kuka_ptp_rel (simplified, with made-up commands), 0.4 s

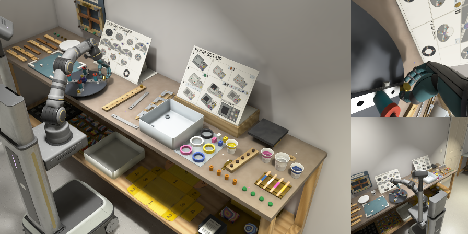R joints -26 34 -2 66 -29 86 30, 503 110 919, -49 -39 -78, 87 -29 -40, 22, tips 13 22 104, 20 57 105, 5 56 105. Torso joints 417. Base. Camera -814 -1631 2248, 60 52 -61, 66 -75 -1

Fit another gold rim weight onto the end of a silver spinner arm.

GRIP(12.8)
SET_thumb({thumb_x 0.2, thumb_y 2.0, thumb_z 0.1})
SET_index({index_x 0.0, index_y -5.2, index_z 0.1})
SET_middle({middle_x 0.0, middle_y -3.2, middle_z 0.2})
